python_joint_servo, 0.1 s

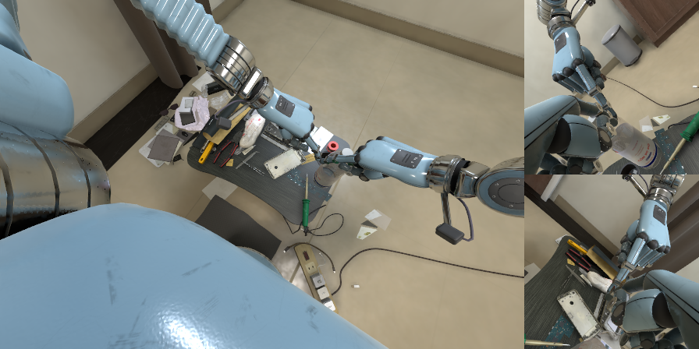R joints 116 86 -109 126 101 -15 -35, 541 -84 508, 9 -9 -99, 17 98 -8, 0, tips 34 119 86, 32 167 128, 6 63 69, -9 58 62, -21 58 56. L joints 138 80 -138 127 43 0 25, 540 85 507, 13 9 -99, -19 98 6, 0, tips 34 -119 86, 31 -166 128, 6 -62 69, -9 -58 63, -21 -58 57. Torso joints 14. Camera 278 29 924, 31 19 -93, 52 -86 0
right.servo_j([2.029, 1.503, -1.910, 2.195, 1.754, -0.266, -0.605])
right.gripper.move(0.000)
right.move_thumb(0.034, 0.119, 0.086)
right.move_index(0.032, 0.167, 0.128)
right.move_middle(0.006, 0.063, 0.069)
right.move_ring(-0.009, 0.058, 0.062)
right.move_little(-0.021, 0.058, 0.056)
left.servo_j([2.403, 1.399, -2.411, 2.215, 0.753, 0.001, 0.435])
left.gripper.move(0.000)
left.move_thumb(0.034, -0.119, 0.086)
left.move_index(0.031, -0.166, 0.128)
left.move_middle(0.006, -0.062, 0.069)
left.move_ring(-0.009, -0.058, 0.063)
left.move_little(-0.021, -0.058, 0.057)
torso.move(0.014)

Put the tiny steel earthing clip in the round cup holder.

right.servo_j([2.008, 1.482, -1.860, 2.152, 1.839, -0.292, -0.684])
right.move_index(0.034, 0.182, 0.115)
right.move_middle(0.006, 0.063, 0.068)
right.move_ring(-0.010, 0.058, 0.063)
right.move_little(-0.020, 0.058, 0.056)
left.servo_j([2.429, 1.369, -2.427, 2.182, 0.772, 0.033, 0.457])
left.move_thumb(0.034, -0.118, 0.085)
left.move_index(0.034, -0.181, 0.117)
left.move_middle(0.006, -0.062, 0.068)
left.move_ring(-0.009, -0.059, 0.062)
